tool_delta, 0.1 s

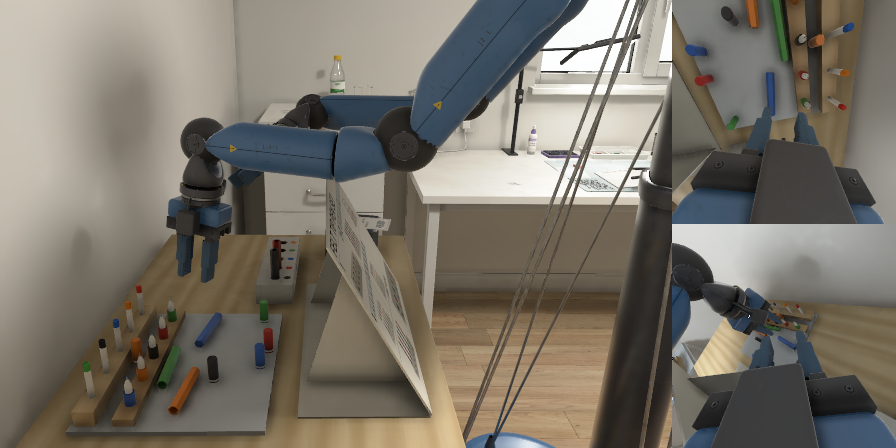R -178 301 1044, -58 45 -68, -57 37 74, 34. L -237 418 878, -13 99 -7, -94 -10 32, 34. Base. Camera 1345, 0 35 94, 100 -1 0

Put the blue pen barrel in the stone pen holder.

R489496503505497502500 L504502518512495495500 B500500500
